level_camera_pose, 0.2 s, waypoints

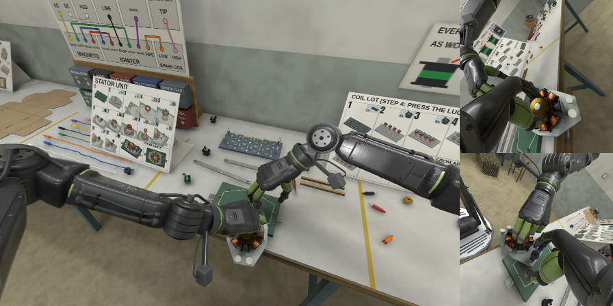R 108 469 335, -1 100 1, -99 -1 -15, 52, tips 15 14 124, 24 80 125, 6 81 125, -10 41 67, -21 39 59. L 45 517 272, 15 94 30, -97 20 -16, 35, tips 16 -20 124, 24 -69 125, 6 -71 125, -10 -43 56, -22 -42 51. Base. Head 6 41. Camera 1381, 0 66 75, 100 0 0
R527617334499600501401499485052t500500500i500500500m500500500r500500500l500500500 L511629318515594530403520484035t500500500i500500500m500500500r500500500l500500500 B500500500 E500500

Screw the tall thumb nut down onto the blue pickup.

Rt500501500r500501501 L511629318515594530403520484020t498471491i498512497m500511496 E501500
